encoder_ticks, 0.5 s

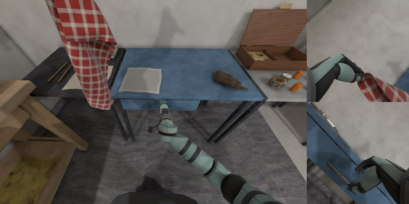R joints 34 12 -41 93 -20 -68 84, 583 -32 741, 57 0 -82, 82 0 57, 39, tips 13 13 104, 18 65 105, 4 65 105. L joints 149 84 -87 92 104 -69 58, 557 240 1387, 64 -12 -76, -75 13 -65, 0, tips 13 -32 106, 18 -42 106, 3 -42 106. Torso joints 174. Base. Head 2 38. Camera 190 4 1285, 64 3 -77, 3 -100 -1
2436,2180,1578,3101,1816,1272,3008,39,13,13,104,18,65,105,4,65,105,3746,3004,1056,3095,3228,1264,2707,0,13,-32,106,18,-42,106,3,-42,106,174,0,0,2048,2071,2480

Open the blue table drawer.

2481,2159,1573,2929,1733,1377,3090,36,13,14,104,18,63,105,4,64,106,3746,3004,1056,3095,3228,1264,2707,0,15,-52,98,16,-30,101,4,-35,102,174,0,0,2048,2071,2479
